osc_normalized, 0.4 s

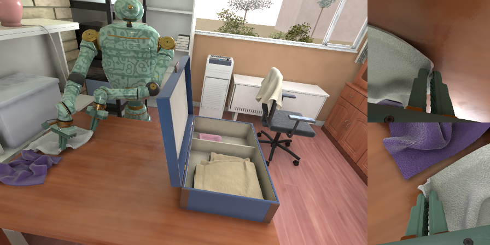R 628 -234 41, 21 -19 -96, -37 -92 11, 4. L 456 -150 45, 40 -24 -89, 30 95 -12, 7. Base. Camera 1400 323 709, -85 5 -52, 0 100 9

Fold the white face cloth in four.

[0.005, 0.213, 0.182, 0.145, 0.002, -0.074, 0.97, -0.037, 0.267, 0.147, 0.142, 0.027, -0.126, 0.86, 0.000, 0.000, 0.000]
